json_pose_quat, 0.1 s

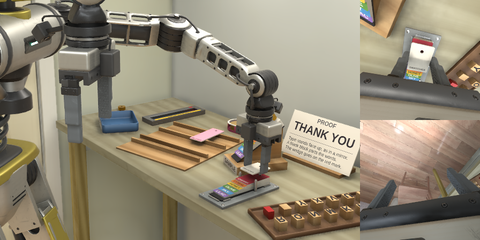R 351 -305 329, 0 0 -100, 0 100 0, 110. L 564 224 63, -1 0 -100, 78 -63 -1, 45. Base. Camera 674 -1071 608, -22 92 -32, 97 23 1
{"right": {"position": [0.351, -0.305, 0.329], "rotation": [0.000, 0.000, 1.000, 0.000], "gripper": 0.110}, "left": {"position": [0.564, 0.224, 0.063], "rotation": [0.003, -0.902, -0.432, 0.006], "gripper": 0.045}, "base": [0.000, 0.000, 0.000]}

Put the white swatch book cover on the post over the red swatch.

{"left": {"position": [0.564, 0.225, 0.062], "rotation": [0.002, -0.902, -0.432, 0.003], "gripper": 0.044}}
